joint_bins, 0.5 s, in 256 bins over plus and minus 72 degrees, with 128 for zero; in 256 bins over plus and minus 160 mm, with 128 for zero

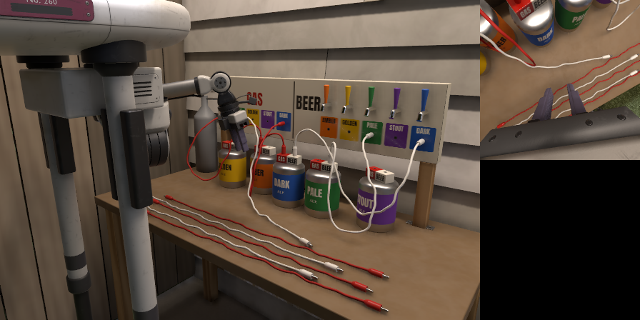R joints -79 98 75 123 76 82 -31, 660 70 253, 21 -20 -96, -27 -95 14, 28. Torso joints 648. Base. Camera -215 -724 539, 71 65 -27, 67 -74 -1

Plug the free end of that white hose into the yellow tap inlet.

129 103 137 148 136 113 179 66 128 128 128 128
